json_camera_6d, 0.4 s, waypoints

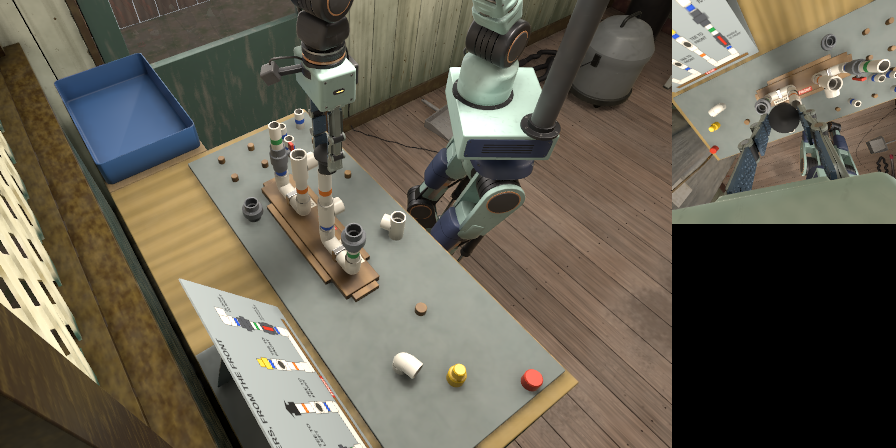R -15 -131 837, 1 62 78, -45 -69 56, 47. Base. Camera 926, -1 -61 -79
{"arm": {"position": [-0.015, -0.131, 0.837], "rotation": [-0.893, 0.359, -0.273, -0.451, -0.694, 0.561], "gripper": 0.047}, "base": [0.000, 0.000, 0.000]}

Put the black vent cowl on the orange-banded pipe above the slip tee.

{"arm": {"position": [-0.025, -0.145, 0.856], "rotation": [-0.893, 0.361, -0.270, -0.450, -0.697, 0.558], "gripper": 0.038}, "base": [0.000, 0.000, 0.000]}
